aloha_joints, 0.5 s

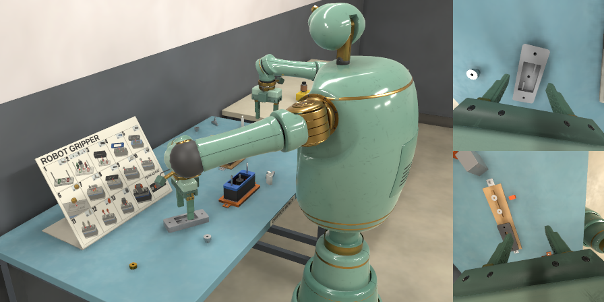R joints 70 57 -62 109 123 -126 0, 445 -304 182, 1 -1 -100, -100 -2 -1, 66. L joints 82 52 -101 104 101 -85 -42, 440 264 53, 1 0 -100, 85 -53 1, 76. Torso joints 381. Base. Camera -373 1303 845, 49 -77 -41, -85 -53 -2
[1.430, 0.909, -1.757, 1.819, 1.757, -1.485, -0.740, 0.69, 1.222, 1.001, -1.079, 1.899, 2.147, -2.191, 0.001, 0.60, 0.381, 0.000, 0.000, 0.000]

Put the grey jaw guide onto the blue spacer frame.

[1.410, 0.900, -1.758, 1.805, 1.736, -1.466, -0.748, 0.69, 1.222, 1.001, -1.079, 1.899, 2.147, -2.191, 0.001, 0.60, 0.382, 0.000, 0.000, 0.000]
